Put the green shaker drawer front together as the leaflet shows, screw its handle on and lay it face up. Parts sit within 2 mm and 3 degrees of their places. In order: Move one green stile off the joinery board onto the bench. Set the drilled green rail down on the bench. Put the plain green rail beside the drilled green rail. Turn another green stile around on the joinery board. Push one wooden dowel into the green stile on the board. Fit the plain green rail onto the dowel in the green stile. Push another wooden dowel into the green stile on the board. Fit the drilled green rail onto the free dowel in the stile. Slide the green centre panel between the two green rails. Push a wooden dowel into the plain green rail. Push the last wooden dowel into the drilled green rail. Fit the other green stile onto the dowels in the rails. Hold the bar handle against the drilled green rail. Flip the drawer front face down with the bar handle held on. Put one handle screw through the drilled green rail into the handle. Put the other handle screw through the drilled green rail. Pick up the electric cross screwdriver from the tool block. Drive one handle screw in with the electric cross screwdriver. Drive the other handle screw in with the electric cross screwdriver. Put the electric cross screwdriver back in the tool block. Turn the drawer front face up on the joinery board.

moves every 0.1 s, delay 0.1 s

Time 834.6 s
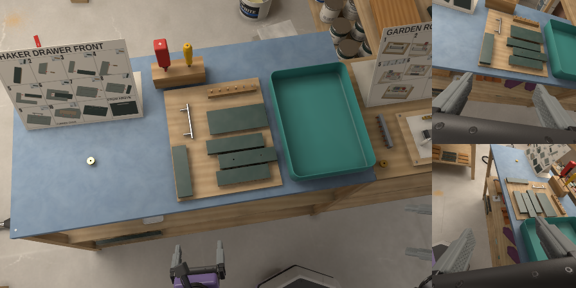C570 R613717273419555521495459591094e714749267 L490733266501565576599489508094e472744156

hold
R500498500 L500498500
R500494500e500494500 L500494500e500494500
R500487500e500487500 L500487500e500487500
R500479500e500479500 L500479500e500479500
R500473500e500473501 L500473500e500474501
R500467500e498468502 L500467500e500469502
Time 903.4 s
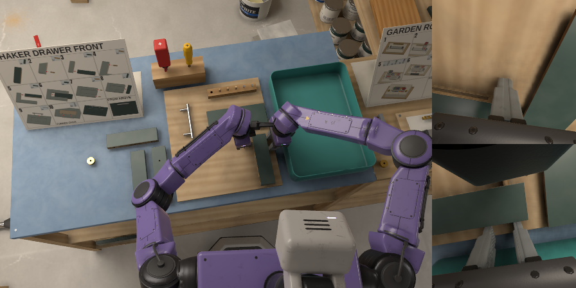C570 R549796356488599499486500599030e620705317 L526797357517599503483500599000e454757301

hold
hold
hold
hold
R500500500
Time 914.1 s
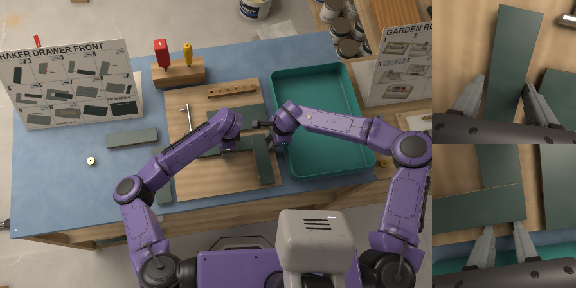C570 R548796357485599497484500599030e620706317 L508796353497600500485499599060e443749302

R502500500 L499492500
R504500497 L499485500
R506500486 L500478500
R507500473 L500476501501502502495
R508500463 L499477508505510508500
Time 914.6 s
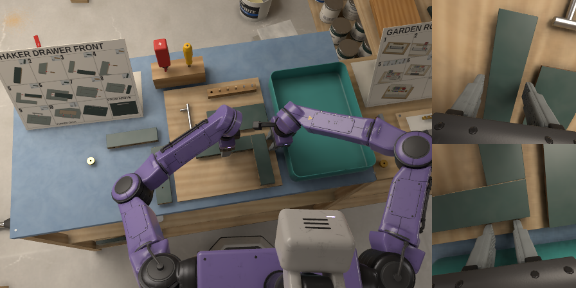C570 R550796353485599498484500599030e623705316 L508791353497600500485499599060e443746303

R508500459 L497480516511519515488
R508500458 L495486526517530523500
R507500458 L495491532521537529492
R507500458 L495494537524542533500
R505500462 L496494538525543534493
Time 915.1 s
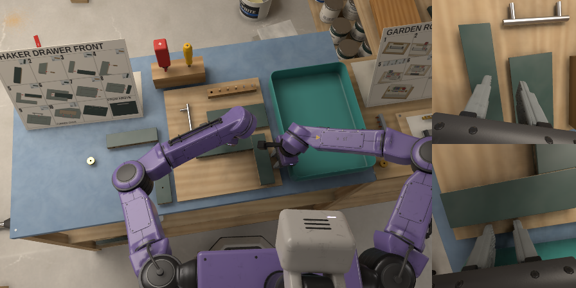C570 R553796338485599498484500599030e629703312 L506785362476594524522481596040e445737309

R501500473 L498493539525543534500
R498500485 L499493535523540532500
R497500495 L501496524516529522500e502477506
L501498512509516512500e505466508
L501499504e511456510
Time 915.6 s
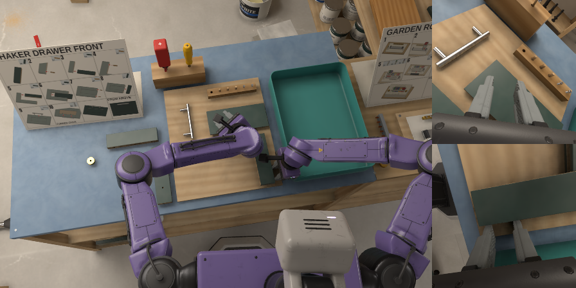C570 R553796329485599498484500599030e632702310 L506783375466566567576477561033e447728312

Le515451510
Le519449507
Le523450505
Le527450502
Le532452500
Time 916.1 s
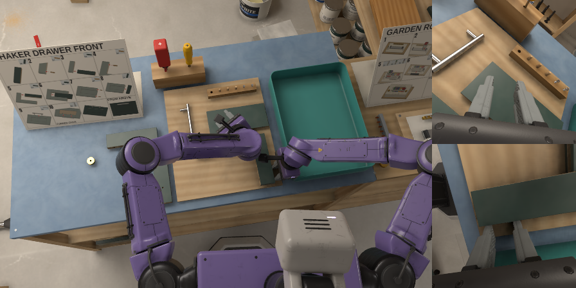C570 R553796329485599498484500599030e632702310 L506783376467564569578477558033e456705316

L500500500500500500493e537454497
L501497509506510509500e541460495
L501495521513524519493e540474496
L503497529519534527500
L504502530520536528500
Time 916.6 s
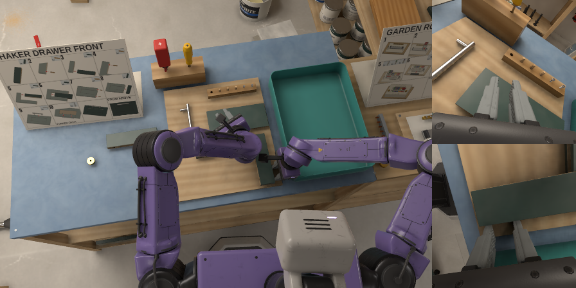C570 R553796329485599498484500599030e632702310 L506782381473550582591485539020e471690314

L505504521515527521500
L504504511508516512500
hold
L501500500501502501500
hold
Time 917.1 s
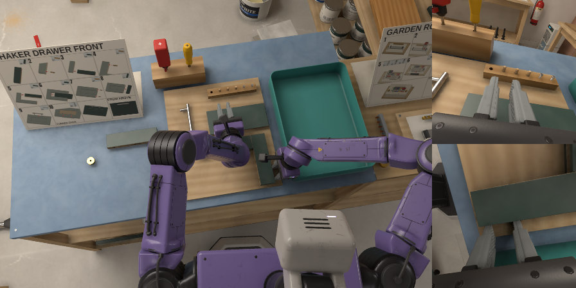C570 R553796329485599498484500599030e632702310 L508783386486535593599499515020e477692315

hold
hold
L498504515501500500500
L495508529502500501500
L493511542503500501500
L492512544503500501500
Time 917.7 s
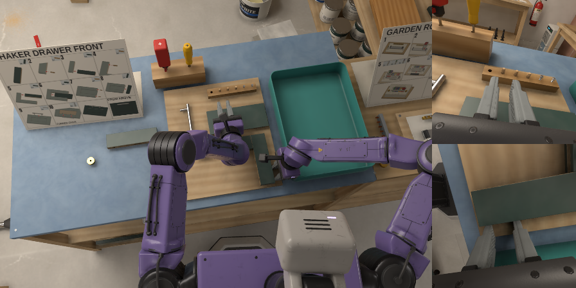C570 R553796329485599498484500599030e632702310 L507784390486533593599499515020e476695315

L494511539503500500500
L495509531e502522503
L497508521
L498507513
L499505507
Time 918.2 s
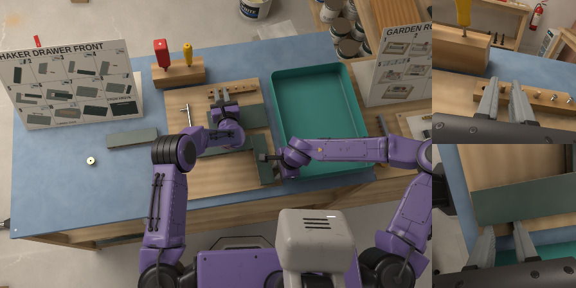C570 R553796329485599498484500599030e632702310 L505788405486530594599499515020e476705317

hold
hold
L500500500500500500480
hold
hold
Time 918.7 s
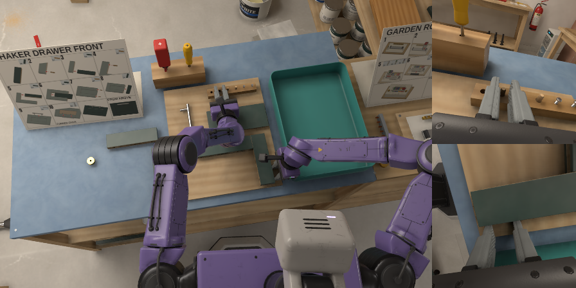C570 R553796329485599498484500599030e632702310 L505789407486530594599499515006e476707317

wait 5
L500497499
L500492499
L500485500
L500479500
L499476500
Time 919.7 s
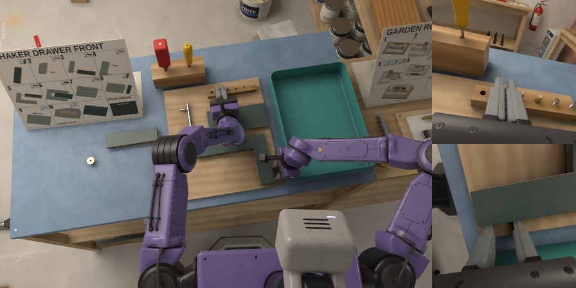C570 R553796329485599497484500599030e632702310 L505787407486530594599499515006e476704317

L500475497499498498500
L504480479492491489500
L511486457485482479500
L517495434477473469500
R500499499 L522502421473467463500e477478493
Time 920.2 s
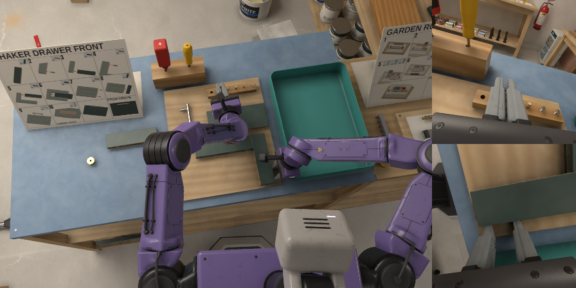C570 R553796329485599497484500599030e632702310 L506779399480541589595487527006e471693315

L525506414470464459500e470487494
L527507411469463458500e465497495
L528508410468464457500e458509496
L530507410468464458500
L531505410468464457500
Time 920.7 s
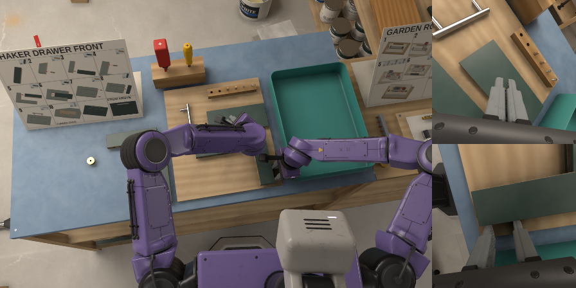C570 R553796329485599497484500599030e632702310 L515780368479581556559465573006e460690313

L533503410468463458500
L533501411468463457500
L534499415470466460500
L526497437479476473500
L516497464490487487500
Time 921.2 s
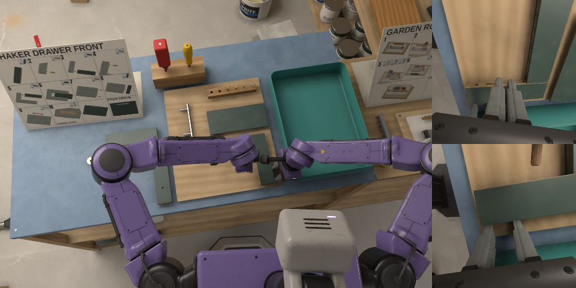C570 R553796329481598500482497598030e635703309 L528782329525597508491494599006e434710307

hold
hold
L502500499500501501500
hold
hold
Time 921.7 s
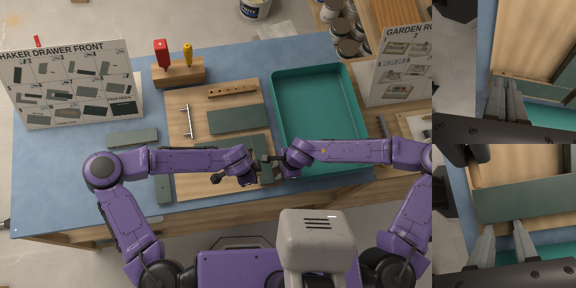C570 R553796329482598499483498599030e634703309 L531781323531595504483501599006e433711307

L502500499501501501500
L502500500
R500502500 L500510500
R498502501 L496528499
R497502500499502496500 L493541498
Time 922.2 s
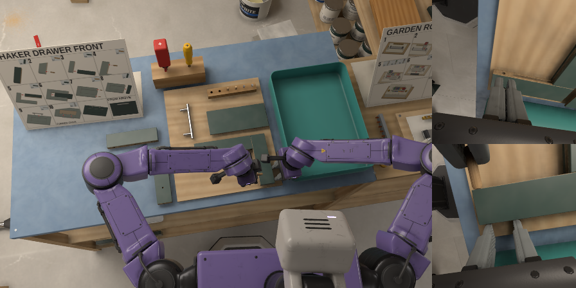C570 R553796329482598498483499599030e633703310 L531782323532595505484501599006e433712307

L493543498500501501500
R499501500 L495533499
L499521500
hold
hold
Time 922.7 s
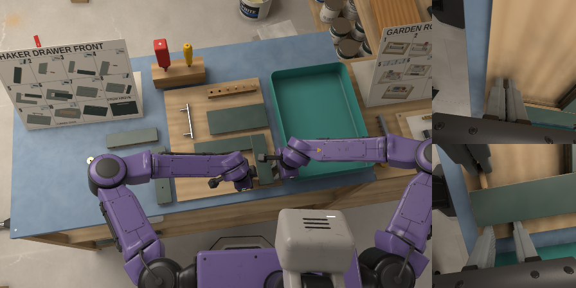C570 R552796329485599498485500599030e631702311 L529796323531595504485500599006e433718307

hold
L500501500
hold
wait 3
L499499500500501501500
L501499501
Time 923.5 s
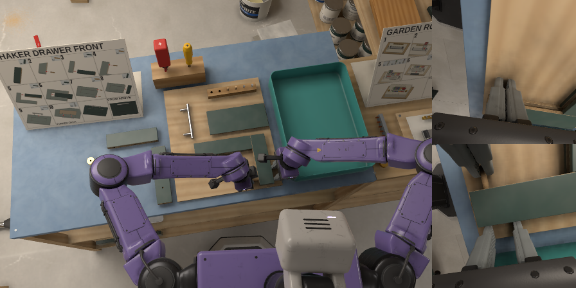C570 R552796329485599498485500599030e631702311 L529797323530595504485500599006e434719307

L504499501
L506500501
L507500501
hold
hold
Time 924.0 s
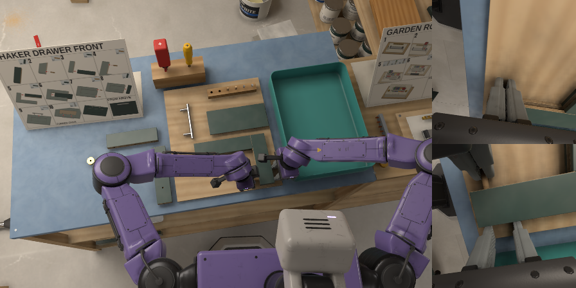C570 R552797329486599498485500599030e631702311 L531797323529596504485500599006e436718308

hold
L505499501
L508499501
hold
hold
hold
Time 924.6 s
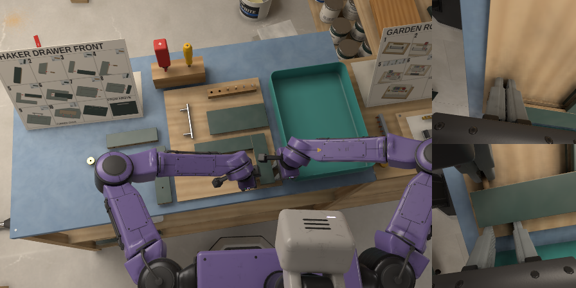C570 R553797329486599498485500599030e631702311 L532797323529596504485500599006e437719309

L504499501501501498513
hold
hold
hold
hold
hold
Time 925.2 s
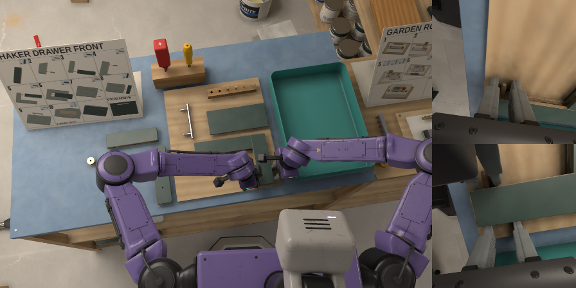C570 R552796329486599498485500599030e631702311 L533797323530595504486500599019e437719309

L497500499500500500500
L485500497500499502500
L473499495499499503500
L473499496
L482499497
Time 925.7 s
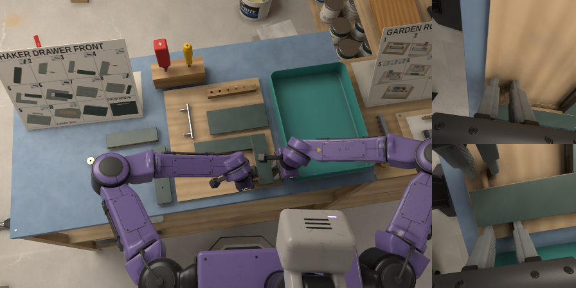C570 R552797329485599498485500599030e631702311 L528797323528596504485500599019e435718308

hold
hold
hold
L500500500500500500481
hold
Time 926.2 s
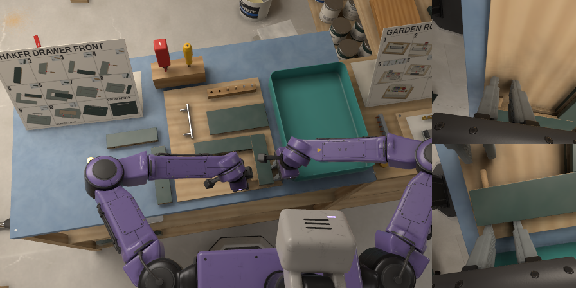C570 R552797329485599498485500599030e631702311 L525797322528596504485500599019e431717306

hold
hold
L501500500
L506500501
L512500502
L515500502
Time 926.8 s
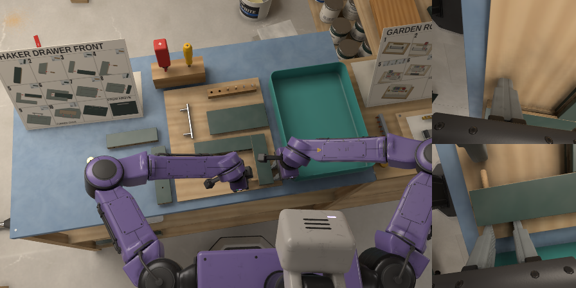C570 R552796329485599498485500599030e631702311 L525797322528596504485500599000e432717306

L515500502
R498500499 L513500502
R494499497 L515500502
R491499495 L516500502
R488499495 L517500503
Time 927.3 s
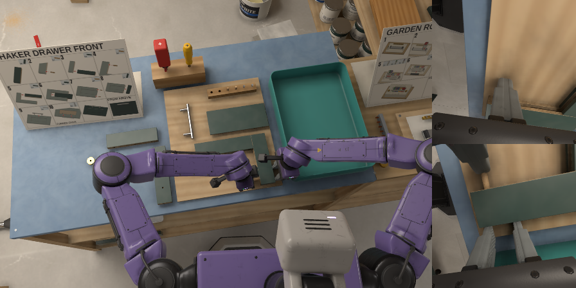C570 R553797329487599498485500599030e631702311 L530797323526596504485500599000e437718309

R486499494 L517500503
R484498494 L517500503
R484498494 L517500503
R500500501500500500500 L500500501500500500510
L500500501500500500505
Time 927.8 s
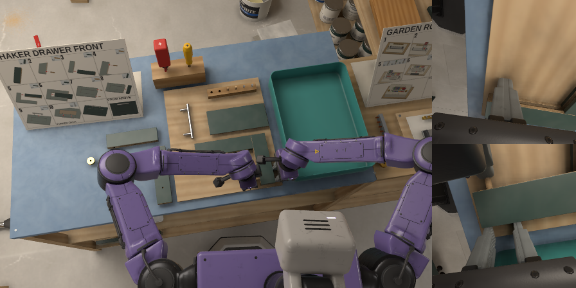C570 R553797328490599498485501599030e630701312 L531797323524597503484501599000e439717310

hold
L500501499
hold
R499501500500500501500 L500501499500500500497
R497500502500500503500
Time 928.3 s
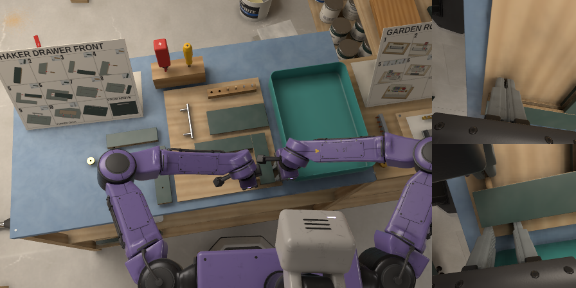C570 R553797329489599498485500599030e630702311 L531796323524597503484501599003e439717310

R496499502 L497501498
R496498502500500503500 L493501497500500500506
R497498501 L490495497
L489484497
R500499500 L489467499500502500508
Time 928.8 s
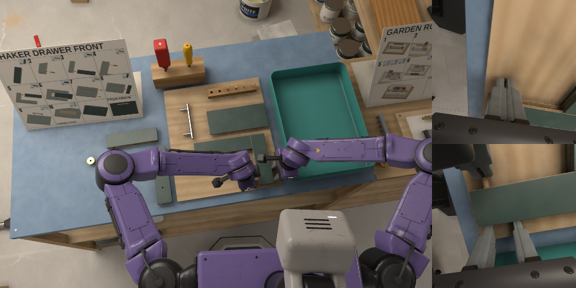C570 R552797329486599498485500599030e631702311 L529796323524597503484500599003e436716309

L488452500500506501500
L474453502501516502513
L451468503503530504500
L430485505504542506513
L418496506505549507500
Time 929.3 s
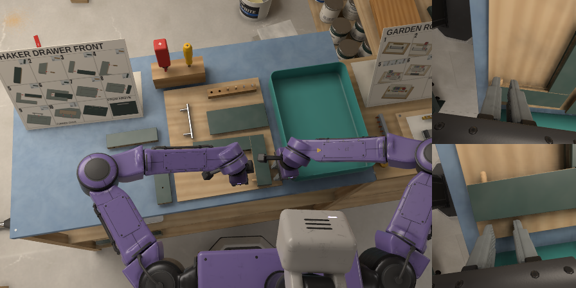C570 R552796329486599498485500599030e631702311 L518780323522598501504498600026e425706300

L414500506505552508512
L414500506505553508500
L414500506505554508512
L414500506505553508500
L413501507505553508513
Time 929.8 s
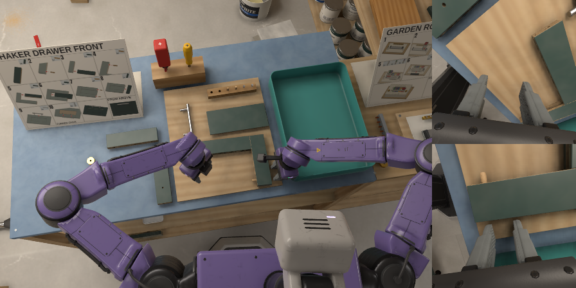C570 R552796329486599498485500599030e631702311 L487780326512599497565494576051e411702285

L413501508505553509500
L428501506504544507500
L455501504502528505500
L480501501501513503500
hold
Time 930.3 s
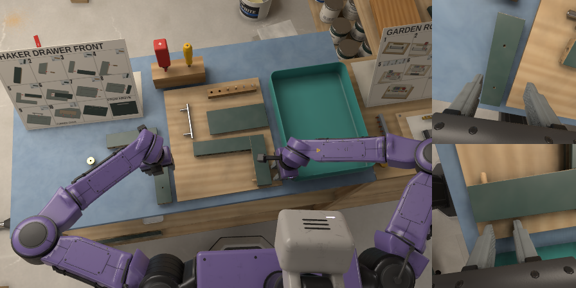C570 R552796329486599498485500599030e631702311 L455780329502600500598498519064e402704267

hold
hold
hold
L500516500
L500531500500500500497
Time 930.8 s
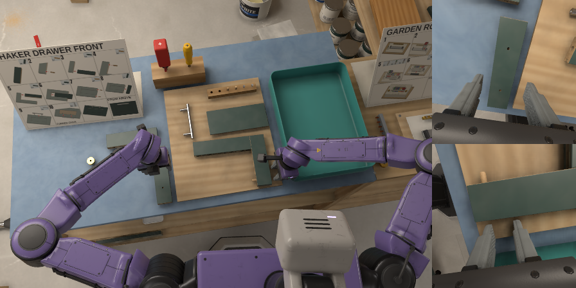C570 R552796329486599498485500599030e631702311 L454780329500600500599500515064e402705267

L500541499
L500540500
L500534499
L500527499
L501516499
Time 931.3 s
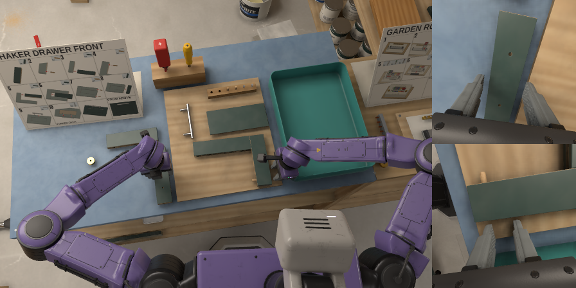C570 R552796329486599498485500599030e631702311 L454794329500600499599500515061e404706271

hold
hold
L500500500
L500500500500500500460
L500500500500500500460
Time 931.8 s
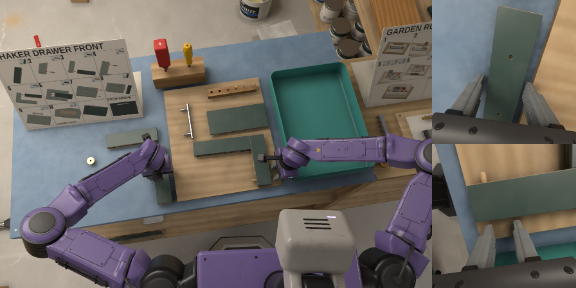C570 R552796329486599498485500599030e631702311 L454798329500600500599500515060e404707272

L500500500500500500460
L500500500500500500490
L500500500500500500490
L500500500500500500490
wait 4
L502479500500498500500
L507460499500494500500
L523456497500480500500
L541468492499465500500e506492514
